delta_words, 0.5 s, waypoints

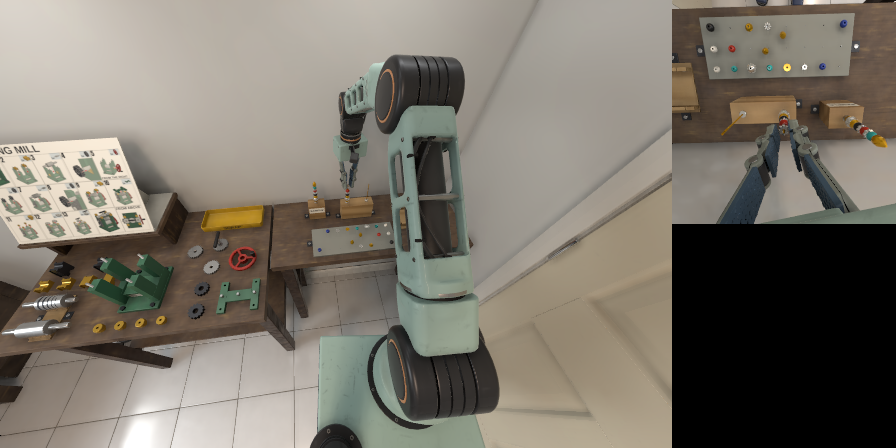R 45 559 636, 0 100 1, -93 0 -36, 15. Base. Camera 734, 0 79 62, 100 0 0

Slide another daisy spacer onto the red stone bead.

R down 12 tipaway 0 open 15 B500500500
